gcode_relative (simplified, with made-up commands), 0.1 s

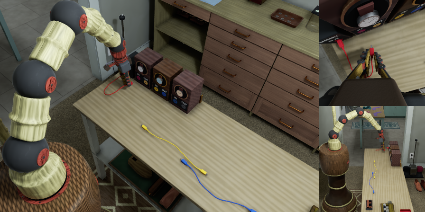R 572 390 74, 16 -1 -99, -2 -100 0, 12. Base. Camera 88 -568 1127, 39 52 -76, 83 -55 4

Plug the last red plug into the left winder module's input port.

G91 G1 X7.4 Y2.2 Z-3.7 A-0.2 B0.3 C4.2 S0.0
